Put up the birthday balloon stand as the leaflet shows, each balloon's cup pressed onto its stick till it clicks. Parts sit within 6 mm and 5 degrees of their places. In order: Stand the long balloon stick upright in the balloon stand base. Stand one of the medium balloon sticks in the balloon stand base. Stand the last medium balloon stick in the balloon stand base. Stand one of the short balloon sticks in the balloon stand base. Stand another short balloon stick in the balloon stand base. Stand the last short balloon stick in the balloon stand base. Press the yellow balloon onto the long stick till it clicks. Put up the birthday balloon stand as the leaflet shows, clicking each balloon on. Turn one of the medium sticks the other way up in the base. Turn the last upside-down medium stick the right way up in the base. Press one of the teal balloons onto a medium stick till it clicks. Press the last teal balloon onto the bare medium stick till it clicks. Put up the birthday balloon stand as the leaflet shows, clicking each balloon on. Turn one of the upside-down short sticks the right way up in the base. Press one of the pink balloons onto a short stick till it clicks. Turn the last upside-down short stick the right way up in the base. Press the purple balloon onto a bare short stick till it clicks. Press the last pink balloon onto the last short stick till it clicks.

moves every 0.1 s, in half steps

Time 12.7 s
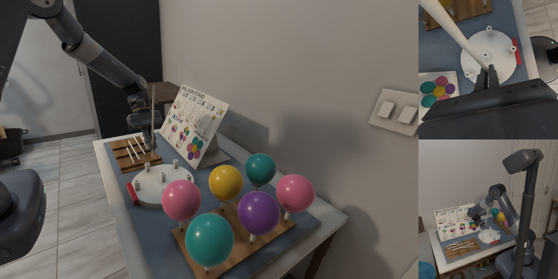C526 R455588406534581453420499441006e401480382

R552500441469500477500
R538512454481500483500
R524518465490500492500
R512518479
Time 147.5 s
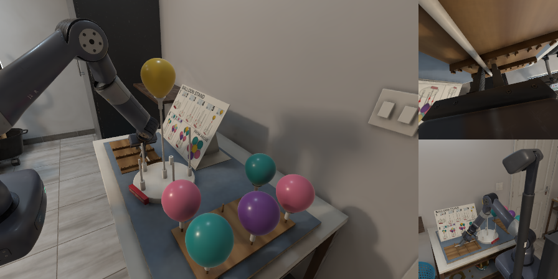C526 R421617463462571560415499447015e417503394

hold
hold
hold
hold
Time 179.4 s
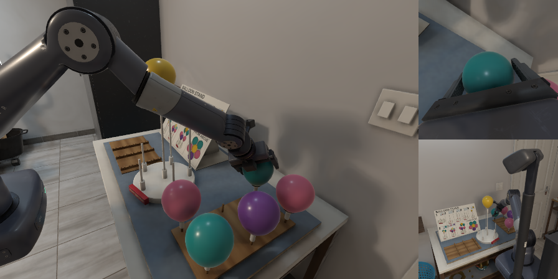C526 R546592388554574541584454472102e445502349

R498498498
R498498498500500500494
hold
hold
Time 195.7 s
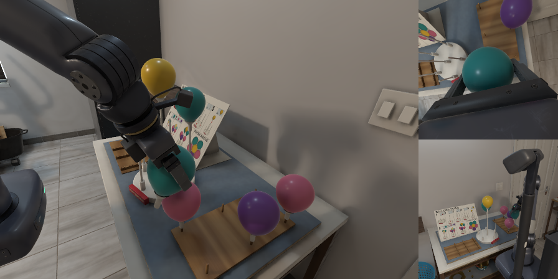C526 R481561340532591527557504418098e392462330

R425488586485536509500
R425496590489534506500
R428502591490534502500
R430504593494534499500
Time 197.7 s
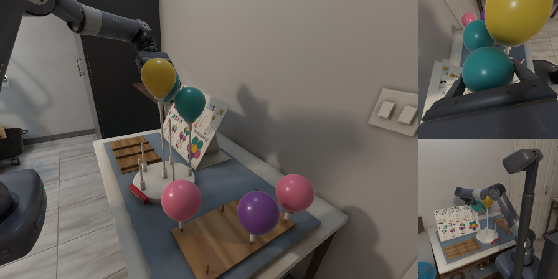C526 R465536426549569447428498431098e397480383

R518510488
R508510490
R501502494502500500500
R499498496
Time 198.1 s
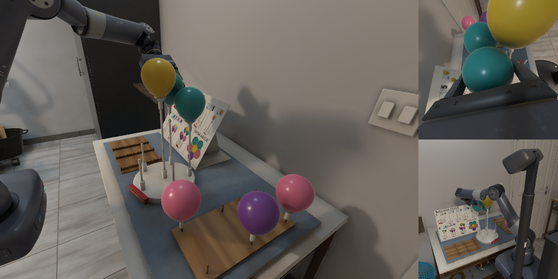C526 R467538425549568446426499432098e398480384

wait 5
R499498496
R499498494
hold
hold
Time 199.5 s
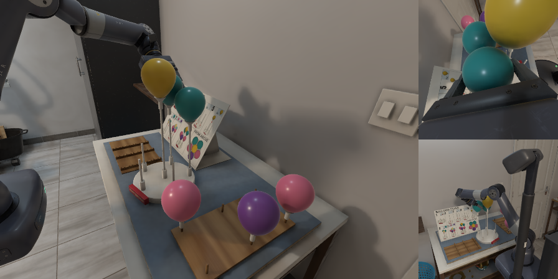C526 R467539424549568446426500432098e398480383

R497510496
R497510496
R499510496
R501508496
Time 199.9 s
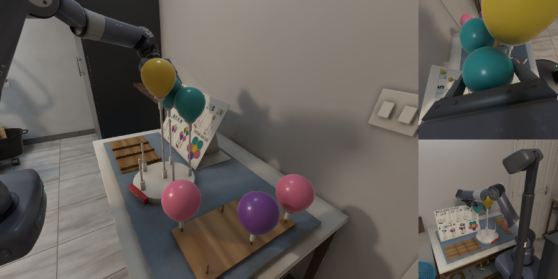C526 R467542424549568446426500432098e398480383

R501506494
R501504494
R503504493
R503504493
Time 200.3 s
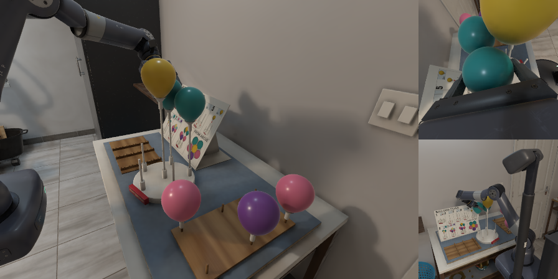C526 R467543423549568446426500432098e398480383

R503504493
R500498498
hold
hold
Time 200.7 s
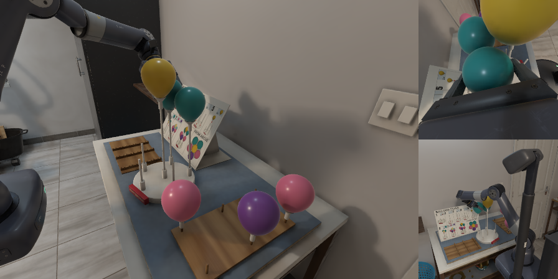C526 R467543423549568446426500432098e398480383

hold
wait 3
R499496496
R497494496
R498496498
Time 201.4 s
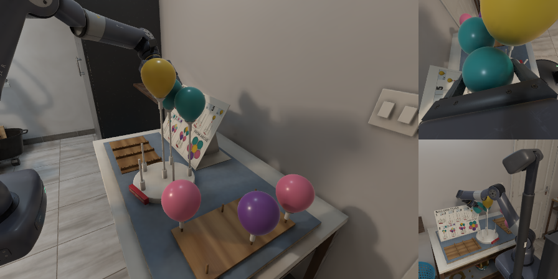C526 R467542423549568446426500432098e398480383

R498500500
R498504498
R498504498
R500508498
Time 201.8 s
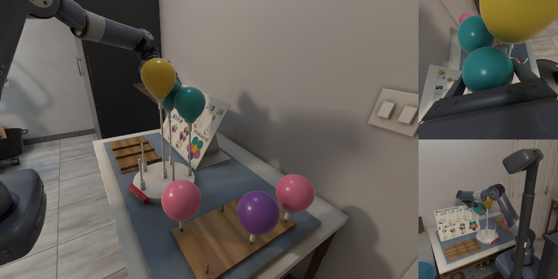C526 R467543423549568446426500432098e398480383

R499512496
R499498496
hold
hold
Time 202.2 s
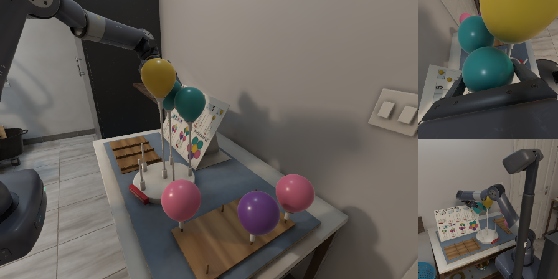C526 R467543423549568446426500432098e398480383

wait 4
R499496496
R499494496
R502496498
hold
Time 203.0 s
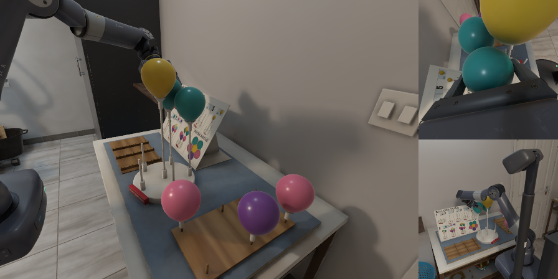C526 R467542423549568446426500432098e398480383

R502502498
R500506498
R499508496
R499510496
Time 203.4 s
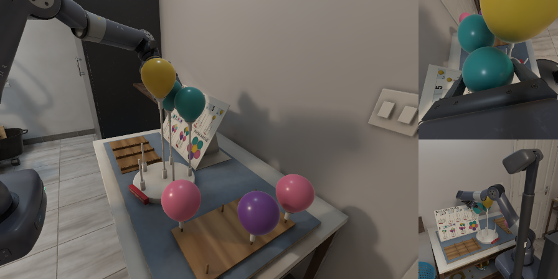C526 R467544423549568446426500432098e398481384

R499510496
R500510498
R500510498
R499510496
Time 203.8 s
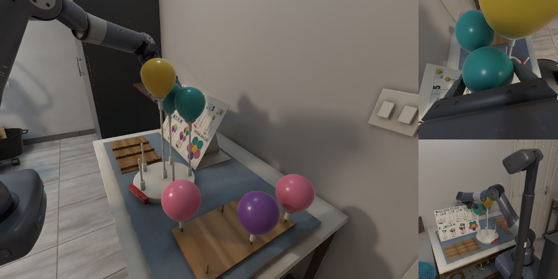C526 R467546423549568446426500432098e399481384

R499508496
R500498498
hold
hold
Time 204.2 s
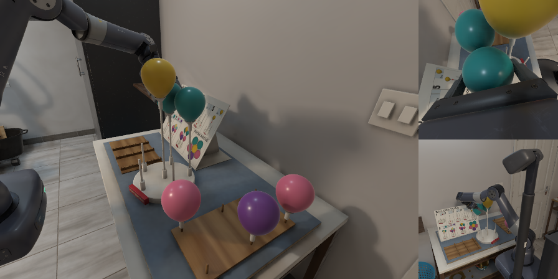C526 R467546424549568446426500432098e399481384

hold
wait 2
R499498496500500500512
hold
hold
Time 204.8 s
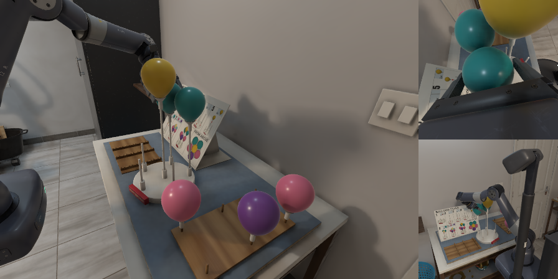C526 R467546423549568446426500432110e399481384

hold
hold
R491486506
R479472518
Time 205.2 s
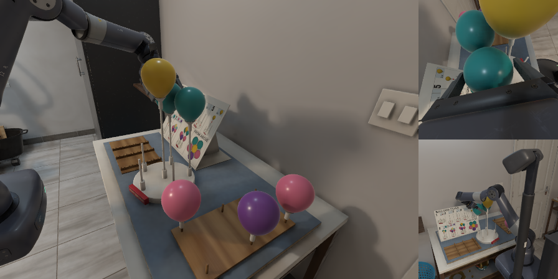C526 R466545425549568446426500432110e398481384

R467456531
R460446536
R455448523500496500500
R454456503502490502500
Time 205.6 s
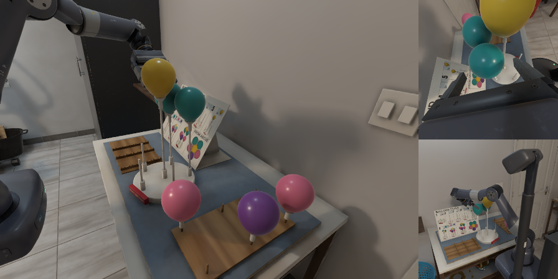C526 R457534431550568447428500431110e394481386

R450464471505484503500
R444474441507478503500
R445492415507472505500
R448506400507470507500
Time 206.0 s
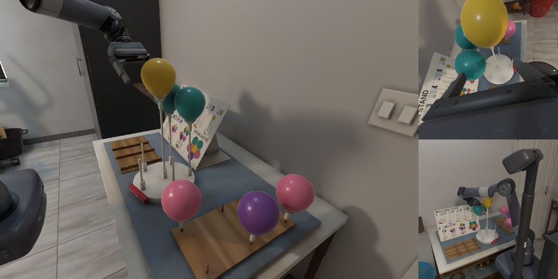C526 R446531418557572460442501419110e384468368

R466526395505472507500
R483542391503474506500
R504556391501478506500
R517564397501484508500
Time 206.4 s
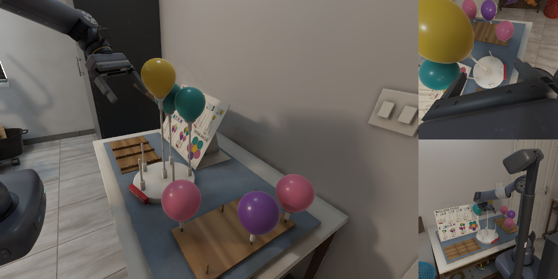C526 R444540395560575473458501409110e375460345

R528568401500486508500
R537566405500488508500
R546564410500490508500
R554562410501492508500
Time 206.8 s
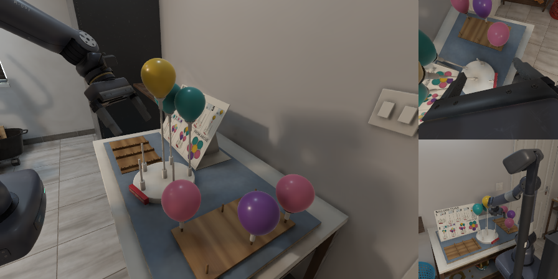C526 R453555375558579479466499406110e373459336

R563556415501494508500
R568554418501496508500
R567550426501496506500
R563546435501498504500
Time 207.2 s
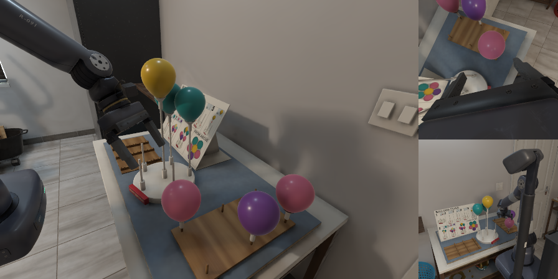C526 R467566358554582482469499405110e380460338

R553540447503498504500
R545534459
R532526474
R522522486500500500500
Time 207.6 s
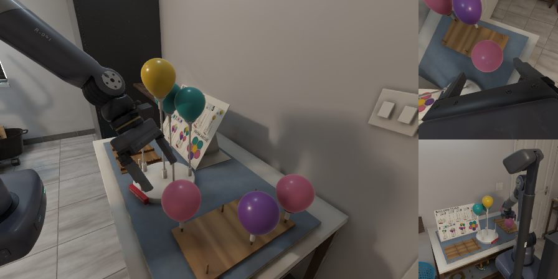C526 R475574350553583483470500405110e390462340

R511512494
R504504497
hold
hold
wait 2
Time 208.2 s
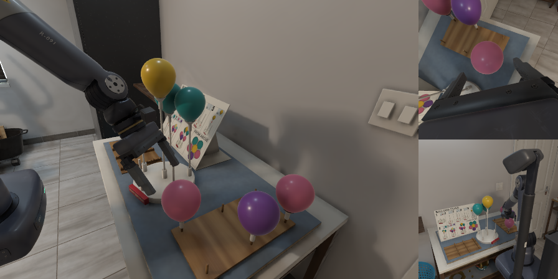C526 R476575350553583483470500405110e393462341

hold
R500500500
R500500502
hold
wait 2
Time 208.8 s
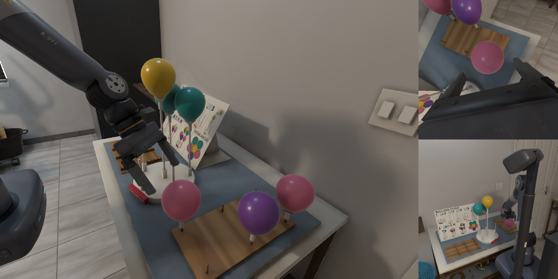C526 R476575350553583483470500405110e393462341

R509512496
R519526494
R529540492
R535546491
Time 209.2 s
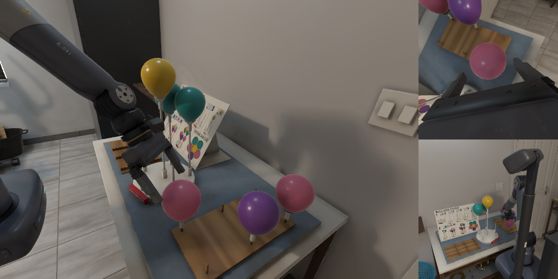C526 R481581349553583483470500405110e399465342

R535548491
R529544490
R523538492
R519530494498500500494
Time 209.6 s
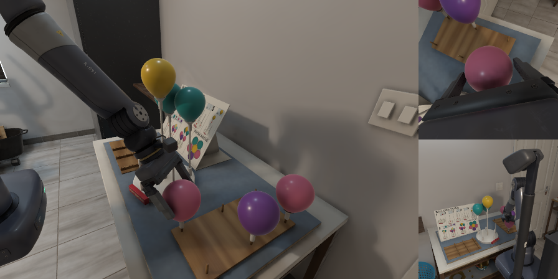C526 R487591348553583483470500405110e411470345

R515514501490500502500
R506504509485500505500
R501498508489500504500
hold
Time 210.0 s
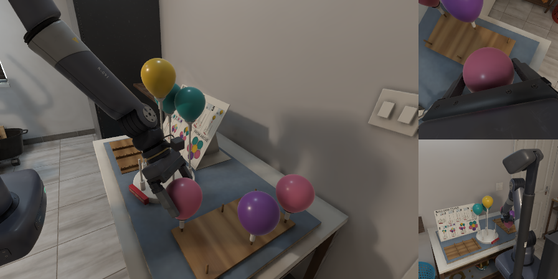C526 R489592349551583476470491405104e415473348

hold
R498500498500500500494
hold
R498500500500500500494
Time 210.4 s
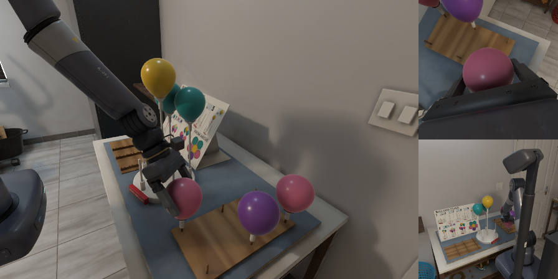C526 R489592349551583476470491405099e415472348

hold
hold
hold
R500484500
R500466500
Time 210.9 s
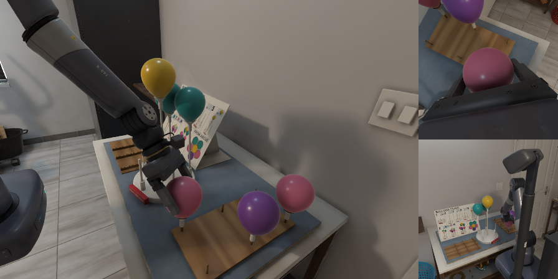C526 R489590349551583476470491405099e414472348

R498446502500496500500
R496436511500488502500
R489432529503474506500
R480430545505458507500
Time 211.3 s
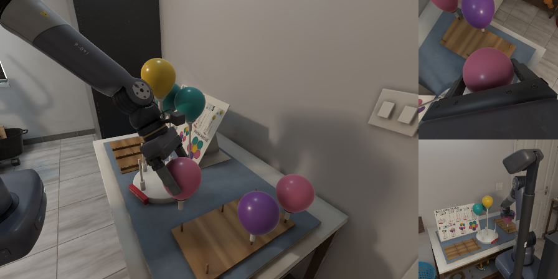C526 R487576354552584484484492402099e404466344

R474432558505446505500
R473436562505442503500
R474440564505442503500
R472444564506442501500
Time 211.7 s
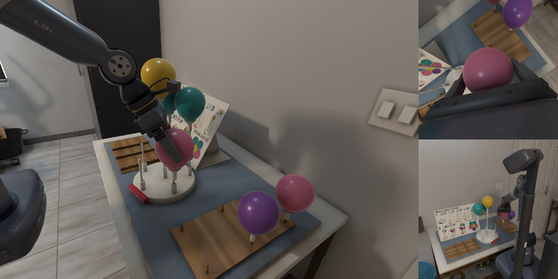C526 R481562367551585509525495403099e389461339

R474454558506446499500
R479464549506454497500
R484472542506464499500
R489480537506472499500
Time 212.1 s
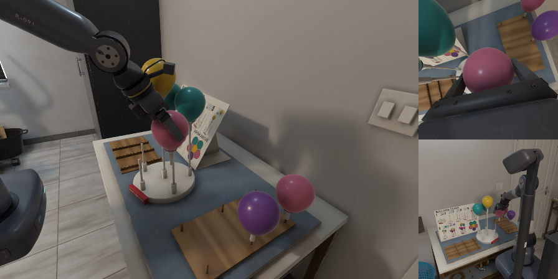C526 R477555377547584528554498416099e383460337

R496494531506480499500
R502508522504486501500
R505516513
R505518507
